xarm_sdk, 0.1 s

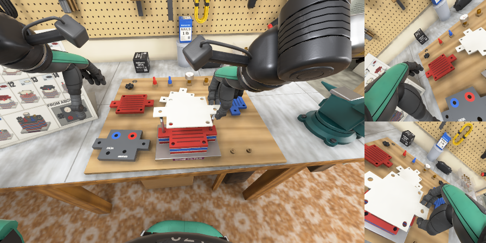R 372 -66 156, 2 7 -100, 99 12 3, 27, tips 15 26 124, 23 68 125, 7 68 125, -10 43 56, -22 41 51. L 386 250 168, 0 0 -100, -99 -12 0, 96, tips 15 20 119, 21 -114 119, 4 -115 120, -12 -115 117, -28 -112 97. Base. Head 3 44. Camera 115 4 392, 66 4 -75, 5 -100 0
right.set_servo_cartesian([372.5, -66.2, 156.0, 178.3, -3.7, 97.2])
right.set_gripper_position(242)
right.move_thumb(15.1, 25.8, 123.9)
right.move_index(23.4, 68.2, 125.5)
right.move_middle(6.6, 68.0, 125.4)
right.move_ring(-10.5, 43.3, 55.6)
right.move_little(-21.9, 41.4, 51.2)
left.set_servo_cartesian([386.2, 249.6, 167.8, -180.0, 0.2, -83.4])
left.set_gripper_position(850)
left.move_thumb(15.1, 20.0, 118.6)
left.move_index(21.1, -113.9, 119.5)
left.move_middle(4.2, -114.6, 120.3)
left.move_ring(-12.2, -114.9, 117.3)
left.move_little(-28.5, -111.8, 97.0)
base.move(0.0, 0.0, 0.0)
head.move(3.1, 43.9)

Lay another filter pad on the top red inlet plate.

right.set_servo_cartesian([372.6, -66.1, 148.6, 178.4, -3.8, 97.2])
right.set_gripper_position(112)
right.move_thumb(16.1, 38.8, 120.8)
right.move_index(22.7, 61.7, 124.1)
right.move_middle(5.9, 60.7, 123.0)
right.move_ring(-10.7, 43.7, 55.3)
right.move_little(-21.2, 40.6, 51.9)
left.set_servo_cartesian([386.8, 249.7, 167.5, -180.0, 0.2, -83.4])
left.move_index(21.1, -113.4, 119.1)
left.move_middle(4.2, -114.7, 120.3)
left.move_ring(-12.1, -114.8, 117.4)
left.move_little(-28.5, -111.9, 97.1)
base.move(-0.1, 0.0, 0.0)
head.move(3.1, 43.8)
